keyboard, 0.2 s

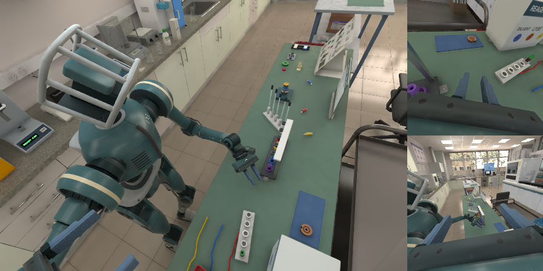R -190 321 79, 62 10 78, 78 -15 -60, 110. L 139 836 430, 46 56 -69, -83 0 -55, 27. Base. Camera 924, -9 75 65, 99 12 0

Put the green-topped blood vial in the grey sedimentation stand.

L> a19 s43 e5
